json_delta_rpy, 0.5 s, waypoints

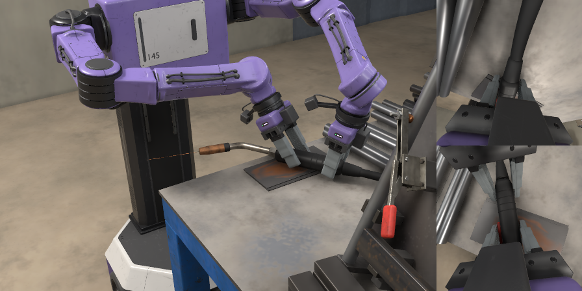R 534 115 26, 46 27 -85, 50 -86 0, 45. L 611 157 22, -23 -13 -96, 48 -88 0, 42. Camera 1442 -517 633, -80 38 -46, 46 89 -7

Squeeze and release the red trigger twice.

{"right": {"position": {"x": 0.0, "y": 0.2, "z": -0.2}, "rotation": {"roll": 0.0, "pitch": -0.1, "yaw": 0.0}, "grip": 0.83}, "left": {"position": {"x": 0.0, "y": -0.8, "z": -0.2}, "rotation": {"roll": -0.1, "pitch": -0.1, "yaw": 0.3}, "grip": 0.34}}
